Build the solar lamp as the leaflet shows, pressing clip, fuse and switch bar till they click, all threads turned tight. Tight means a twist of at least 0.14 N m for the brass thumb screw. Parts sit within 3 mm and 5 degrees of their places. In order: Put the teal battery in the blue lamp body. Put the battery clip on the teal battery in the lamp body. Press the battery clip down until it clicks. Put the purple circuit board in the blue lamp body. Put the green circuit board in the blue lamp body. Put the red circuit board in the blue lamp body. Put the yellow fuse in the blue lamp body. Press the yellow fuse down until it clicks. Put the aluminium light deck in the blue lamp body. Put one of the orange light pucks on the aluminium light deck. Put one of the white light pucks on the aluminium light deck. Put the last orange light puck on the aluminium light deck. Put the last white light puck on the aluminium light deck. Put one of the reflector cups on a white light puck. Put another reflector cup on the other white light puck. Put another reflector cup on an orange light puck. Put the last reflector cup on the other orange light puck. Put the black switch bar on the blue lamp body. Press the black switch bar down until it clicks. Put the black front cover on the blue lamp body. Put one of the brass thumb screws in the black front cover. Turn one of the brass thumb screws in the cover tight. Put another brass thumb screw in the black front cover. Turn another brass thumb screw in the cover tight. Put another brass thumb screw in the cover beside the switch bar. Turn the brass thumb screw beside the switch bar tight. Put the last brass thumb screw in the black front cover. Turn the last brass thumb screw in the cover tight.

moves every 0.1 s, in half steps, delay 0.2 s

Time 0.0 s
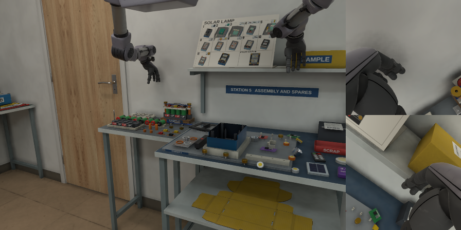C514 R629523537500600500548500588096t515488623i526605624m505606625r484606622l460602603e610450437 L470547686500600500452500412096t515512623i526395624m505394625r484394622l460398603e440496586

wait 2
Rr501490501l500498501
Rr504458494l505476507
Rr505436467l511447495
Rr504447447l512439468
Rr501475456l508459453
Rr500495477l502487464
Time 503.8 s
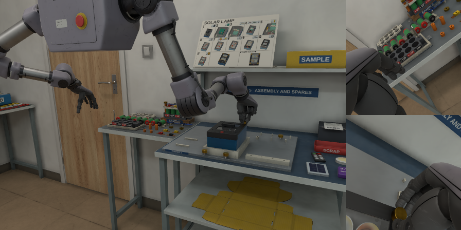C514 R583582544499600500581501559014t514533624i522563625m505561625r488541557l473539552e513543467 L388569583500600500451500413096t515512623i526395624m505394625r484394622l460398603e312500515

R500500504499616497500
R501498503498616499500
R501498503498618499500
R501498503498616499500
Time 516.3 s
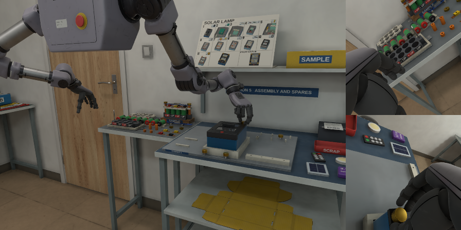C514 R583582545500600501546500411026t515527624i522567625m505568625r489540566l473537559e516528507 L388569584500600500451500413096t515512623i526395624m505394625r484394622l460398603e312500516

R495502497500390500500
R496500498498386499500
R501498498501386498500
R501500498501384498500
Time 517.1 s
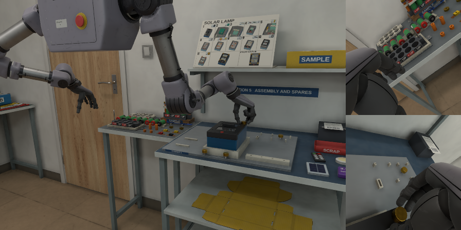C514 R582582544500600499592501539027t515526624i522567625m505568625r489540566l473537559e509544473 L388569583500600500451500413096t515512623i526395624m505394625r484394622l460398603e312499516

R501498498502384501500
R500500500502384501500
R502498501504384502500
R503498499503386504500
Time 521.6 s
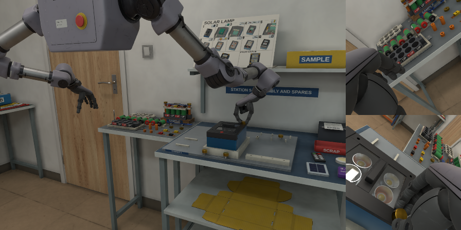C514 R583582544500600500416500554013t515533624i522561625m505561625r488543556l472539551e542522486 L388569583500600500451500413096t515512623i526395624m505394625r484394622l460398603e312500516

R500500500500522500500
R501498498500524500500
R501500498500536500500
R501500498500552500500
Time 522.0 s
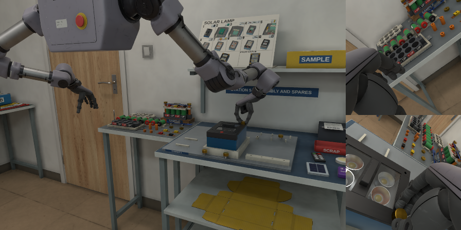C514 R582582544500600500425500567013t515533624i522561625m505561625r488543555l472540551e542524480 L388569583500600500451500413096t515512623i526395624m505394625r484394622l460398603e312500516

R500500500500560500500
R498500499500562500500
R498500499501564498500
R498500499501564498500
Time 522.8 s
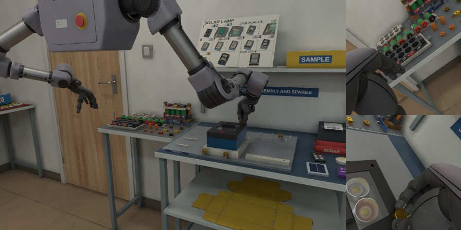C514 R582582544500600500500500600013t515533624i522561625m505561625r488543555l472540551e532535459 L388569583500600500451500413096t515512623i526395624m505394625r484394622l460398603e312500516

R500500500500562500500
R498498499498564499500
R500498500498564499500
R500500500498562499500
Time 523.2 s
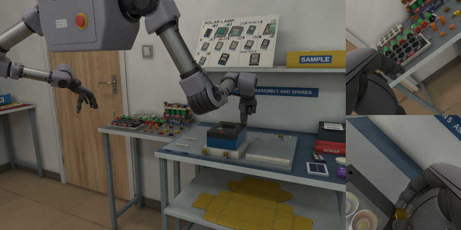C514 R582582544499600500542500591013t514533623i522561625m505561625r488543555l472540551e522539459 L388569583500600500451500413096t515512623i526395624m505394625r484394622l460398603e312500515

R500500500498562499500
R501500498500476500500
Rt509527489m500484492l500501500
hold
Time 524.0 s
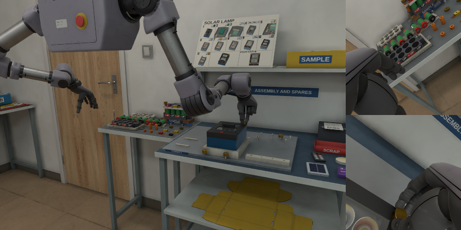C514 R582582544500600501553500585013t516533624i522561625m505560625r488543555l472540551e520541460 L388569583500600500451500413096t515512623i526395624m505394625r484394622l460398603e312500516

hold
R497500501500508500500
R497500501500514500500
R497500501500518500500
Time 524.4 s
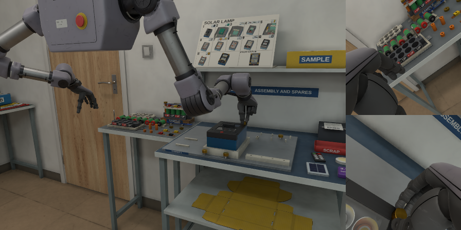C514 R582582544500600501554500584013t516533624i522561625m505560625r488543555l472540551e519541460 L388569583500600500451500413096t515512623i526395624m505394625r484394622l460398603e312500516

R498500499500518500500
R498500499500518500500
R498500499499518502500
R500500500499518502500
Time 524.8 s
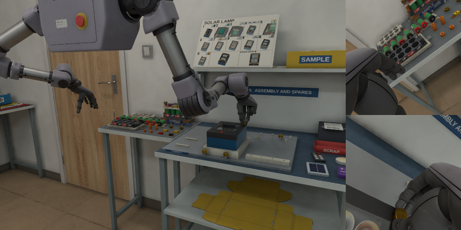C514 R582582544500600501564499577013t514533623i522561625m505561625r488543555l472540551e517542462 L388569584500600500451500413096t515512623i526395624m505394625r484394622l460398603e312500516

R500500500500518500500
R498500499498518499500
R498500499498518499500
R500500500500514500500
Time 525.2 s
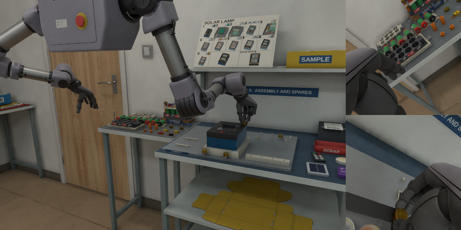C514 R582582544500600501572500569013t513533623i522561625m505561625r488543555l472540551e514543464 L388569583500600500451500413096t515512623i526395624m505394625r484394622l460398603e312500516

R499500497500510500500
R499500497500508500500
Rt510527489i499485494
R498500499499506502500
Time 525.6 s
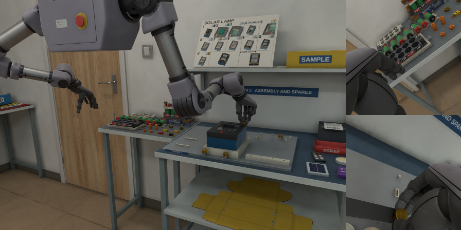C514 R582582544500600501577500563013t512533623i522561625m505561625r488543555l472540551e513543465 L388569584500600500451500413096t515512623i526395624m505394625r484394622l460398603e312500515

R500500500499508502500
R498500499498508499500
R499500497498506499500
R499500497500506500500
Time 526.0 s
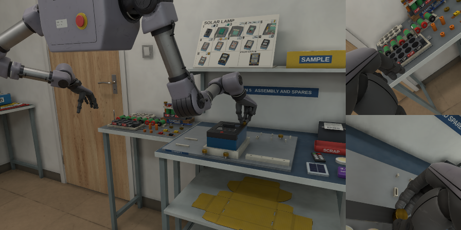C514 R582582544500600501580500560013t513533623i522560625m505561625r488543555l472540551e512543466 L388569584500600500451500413096t515512623i526395624m505394625r484394622l460398603e312500516

R499500497500508500500
R499500497500508500500
R499500497499508502500
hold
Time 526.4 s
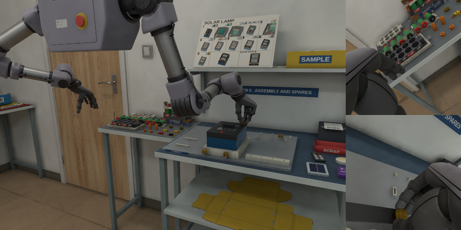C514 R582582544500600501582500557013t513533623i522560625m505561625r488543555l472540551e511543467 L388569584500600500451500413096t515512623i526395624m505394625r484394622l460398603e312500516

R498500499500506500500
R499500497500508500500t510527488
R499500497500508500500
R499500497498508499500
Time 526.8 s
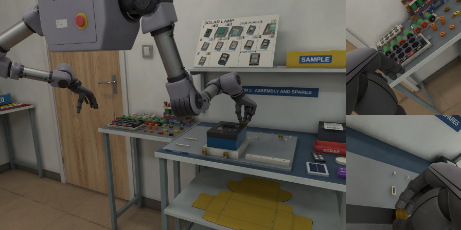C514 R582582544500600501584500554013t514533623i522560625m505561625r488543555l472540551e511544468 L388569584500600500451500413096t515512623i526395624m505394625r484394622l460398603e312500516

R500500500500498500500
Rt506526489
Rt501523491m500483492
hold
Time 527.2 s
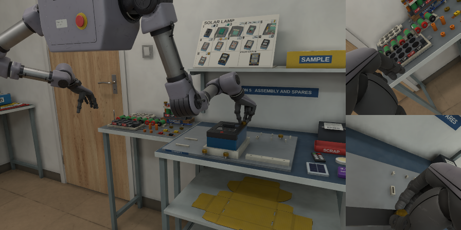C514 R582582545500600501584500554010t522535623i522559625m505561625r488543555l472540551e511543468 L388569584500600500451500413096t515512623i526395624m505394625r484394622l460398603e312500516

Rt499522491
Rt499512496i499493498m500491497
Rt500500499i500501500m500499500
Rm500501500
Rt501500500
R499500497t500499500i500500499m500501499
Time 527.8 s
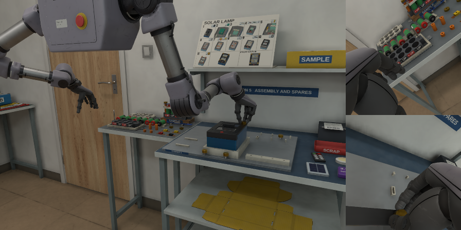C514 R582582545500600501584500554012t521534623i522560625m505562626r488543555l472540551e511543468 L388569584500600500451500413096t515512623i526395624m505394625r484394622l460398603e312500516

Ri500501500
Rt499495500i500504500m500504500r500500501
Rt496494501i501506500m500506500r500498505l500499504
Rt495494501i501507500r500497506
Rt495496501i500504500m500502500r500497507l500499504
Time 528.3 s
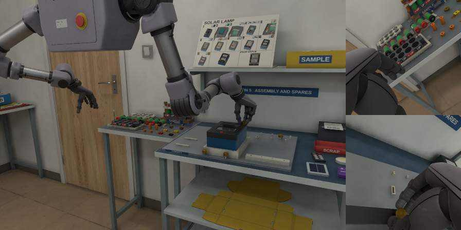C514 R582582544499600501584500554019t521531623i522564625m505566625r488543556l472540551e511544468 L388569583500600500451500413096t515512623i526395624m505394625r484394622l460398603e312500516

Rr500499506l500499504
Rt498499500m500499500l500499504
Rl500499504
Rl500499502
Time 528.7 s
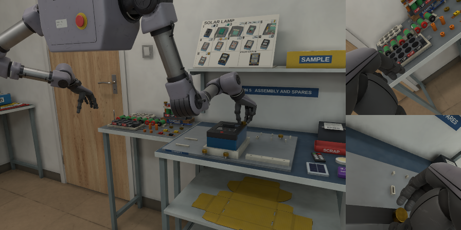C514 R582582544499600501584500554028t516526624i522569625m505569625r489540564l473539556e511544468 L388569583500600500451500413096t515512623i526395624m505394625r484394622l460398603e312500516

Rr500500501l500499501
hold
R501498498498500499500
Rt500502500i500498500m500496500
Rt500504500i500497500m500495500
Ri500497500m500495500
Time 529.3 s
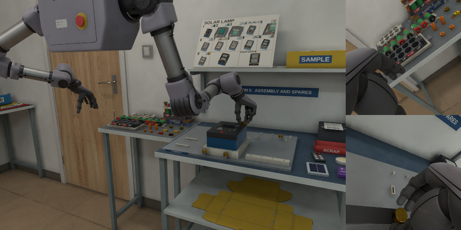C514 R582582544500600500584500554028t515526624i522569625m505568625r489540566l473537559e511543468 L388569583500600500451500413096t515512623i526395624m505394625r484394622l460398603e312500516

Rt500503500i500497500m500495500
Rt500503500i500497500m500495500
Ri500497501m500499500
Rt499503500i500497500
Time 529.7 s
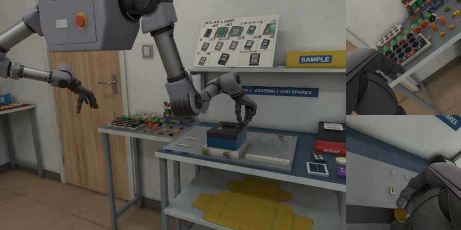C514 R582582544500600500584500554019t516530624i522565625m505563626r489540566l473537559e511543468 L388569583500600500451500413096t515512623i526395624m505394625r484394622l460398603e312500516

Rt500498500i500496500
Rt500501500i500498500m500498499
Rt501511497i499494498m500492497r500500498l500500499
Rt502523492i499488496m500488495r500500497l500500497
Rt503526490i499486495m500486494
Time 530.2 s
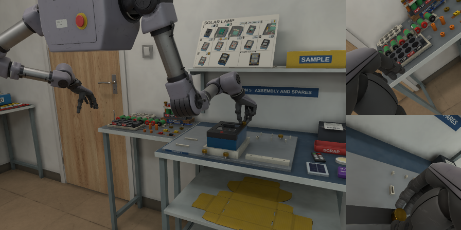C514 R582582544500600500584500554016t515531624i522563626m505562625r489540566l473537559e511543468 L388569584500600500451500413096t515512623i526395624m505394625r484394622l460398603e312500516

Rt503525490i499486495r500500497
R500500500t503525490i499486495m500486494r500500497l500500498
R500500500500504500500t503526490i499485495l500500498
R500500500500510500500t503526489m500486493r500500497l500500498
R500500500500516500500t504527489l500501498
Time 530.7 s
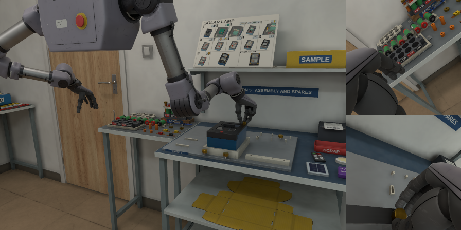C514 R582582544500600500584500554013t515533624i522562625m505561625r489540561l473538556e511544468 L388569583500600500451500413096t515512623i526395624m505394625r484394622l460398603e312500516

R500500500500516500500t504528488m500485493r500501497l500501498
R500500500498518499500i499485494l500501498
R500500500498518499500
R501500498500518500500t506528488r500501498l500501498
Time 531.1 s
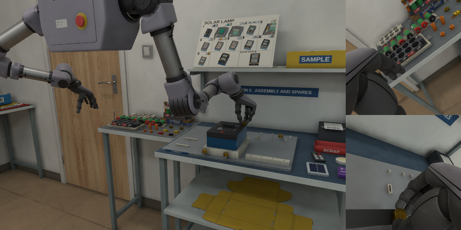C514 R582582544500600501589500545013t514533624i522561625m505561625r489540558l473538553e509544471 L388569584500600500451500413096t515512623i526395624m505394625r484394622l460398603e312500516

R501500498500516500500
R501500498499518502500
R501500498499518502500t507529488i499486495r500502499l500501499
R501500498500518500500
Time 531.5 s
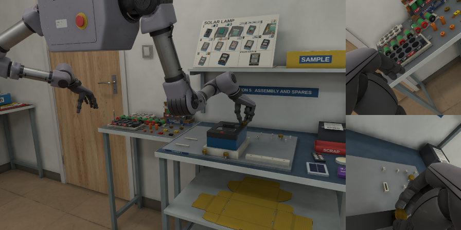C514 R582582544500600500594500534013t513533624i522561625m505561625r488542556l472539551e508544473 L388569584500600500451500413096t515512623i526395624m505394625r484394622l460398603e312500515

R499500497500518500500
R501500498500518500500
R501500498498518499500
R499500497498518499500t511529487i499487495m500484492
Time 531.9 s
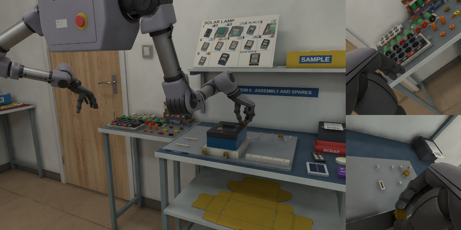C514 R582582545500600501598500522013t511533624i522560625m505561625r488543555l472540550e507543476 L388569584500600500451500413096t515512623i526395624m505394625r484394622l460398603e312500516

R499500497500518500500
R500500496500518500500
R500500496500518500500
R499500497500520500500
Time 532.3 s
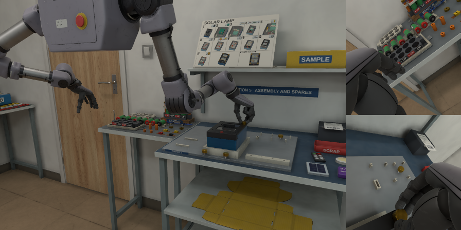C514 R582582545500600501599500510013t511533623i522560625m505561625r488543555l472540550e506543479 L388569584500600500451500413096t515512623i526395624m505394625r484394622l460398603e312500516

R499500497499520502500t512529488
R499500497497520501500
R500500496498518499500
R500500496500518500500t513529487
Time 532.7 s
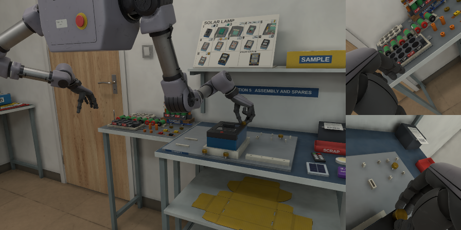C514 R582582545500600500600500498013t511533624i522560625m505562625r488543555l472540550e506542482 L388569584500600500451500413096t515512623i526395624m505394625r484394622l460398603e312500516

R500500496500520500500
R499500497499520502500
R498500495497520501500t505527488m500482491
R496502494497518501500t495519491m500484492
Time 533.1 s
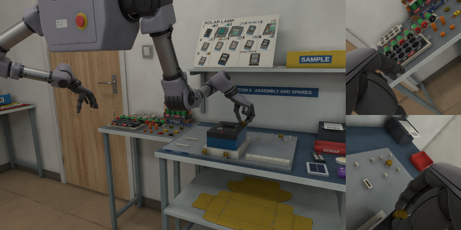C514 R583582545500600501599500486009t521536623i521559625m505562626r488543555l472540550e506541485 L388569584500600500451500413096t515512623i526395624m505394625r484394622l460398603e312500516

R494504495499518502500t493512495i499488496m500485493
R494504495499514502500
hold
Rt494514493i499487495m500484492
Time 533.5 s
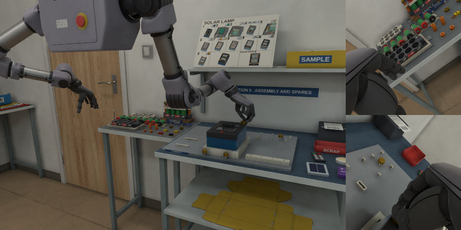C514 R583581545500600501596500473000t525549619i521556624m505559625r488543555l472540550e507540488 L389569584500600500451500413096t515512623i526395624m505394625r484394622l460398603e312500516

Rm500483492
hold
R497502496500500500500
Rt494515493
Ri499487495
hold
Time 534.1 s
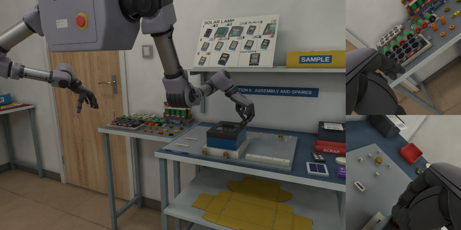C514 R584581545501600501596499472000t525548619i521556624m505558626r488543555l472540550e507540489 L389569584500600500451500413096t515512623i526395624m505394625r484394622l460398603e312500516

Rt494514493i499488495m500485492r500499501l500500501
Rt494500499i500498498m500495496r500498504l500499503
Rt492481504i501512500m500509499r500497507l500499506
Rt491471504i502519501m500516500r500499505l501498507
Rt489467504m500517500r500499506l501498506
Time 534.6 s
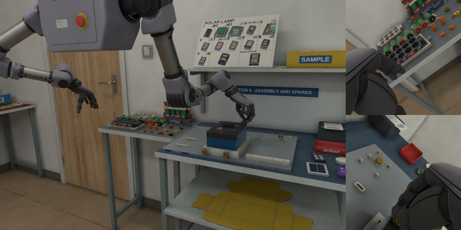C514 R584581545501600501596499472000t524548619i521558624m505559625r488541559l472539553e507540489 L389569584500600500451500413096t515512623i526395624m505394625r484394622l460398603e312500516

Rt489471502m500510501r500499505
Rt496489501i500502500m500503500r500499504
Rt500501501
hold
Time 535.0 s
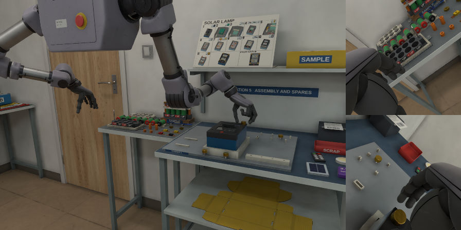C514 R583581545500600500596500472047t513513624i523575626m505575625r489540566l473537559e507540488 L388569583500600500451500413096t515512623i526395624m505394625r484394622l460398603e312500516

Rt502505500
hold
hold
R498480499
R495464497499500502500
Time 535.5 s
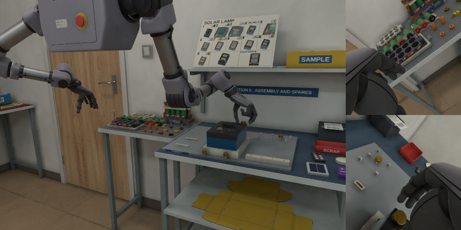C514 R583581545500600500596500472041t515519624i523574626m505575625r489540566l473537559e507540488 L388569583500600500451500413096t515512623i526395624m505394625r484394622l460398603e312500516

R496470498
hold
hold
hold
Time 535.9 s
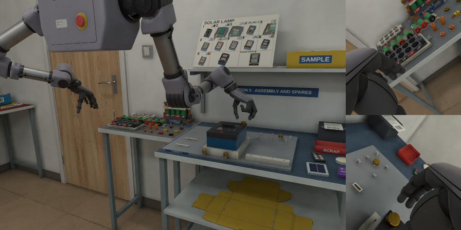C514 R582576544500600500596500472041t515519624i523574626m505575625r489540566l473537559e507540489 L388569584500600500451500413096t515512623i526395624m505394625r484394622l460398603e312500516

R500510500t500503500i500496500m500496500
R500520500t500505500i499494500m500495500
R499526497m500495500
R499526497501502498500t500504500m500496500
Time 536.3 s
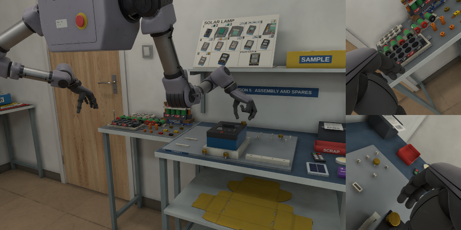C514 R583578544500600500596500472036t515521624i523571626m505572625r489540566l473537559e507540489 L388569583500600500451500413096t515512623i526395624m505394625r484394622l460398603e312500516

R498516499t501507499i500496499m500496499r500500499
Rt500501500i500499500m500499500r500501500
Rt500501500r500500501
Ri500502500r500500501
